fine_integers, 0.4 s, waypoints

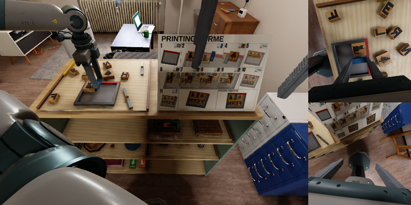R 359 42 333, 0 0 -100, 0 -100 0, 128. L 400 555 61, 0 -1 -100, 83 55 0, 55. Base. Camera 120 47 470, 56 38 -73, 56 -83 0
35927,4218,33310,31408,-6,-36,12800,39976,55492,6139,14826,27639,-129,5518,0,0,0

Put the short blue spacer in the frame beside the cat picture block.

35906,4235,33312,31396,-5,-49,12800,40048,55619,3750,14752,27516,-95,5123,-4,-16,-4
